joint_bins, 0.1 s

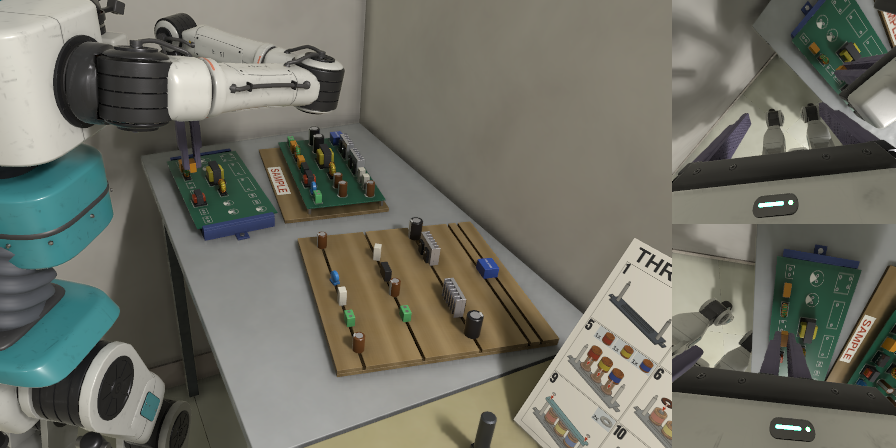R joints 76 36 -79 113 -99 97 39, 398 -126 84, 0 -1 -100, 60 -80 0, 12. L joints 148 -1 -135 112 -30 47 -118, 346 22 176, 0 1 -100, 0 -100 -1, 128. Torso joints 347. Base. Camera -607 -643 643, 82 17 -54, 23 -97 3

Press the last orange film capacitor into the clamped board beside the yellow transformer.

126 127 126 127 125 126 127 0 128 128 128 128 128 128 128 255 128 128 128 128
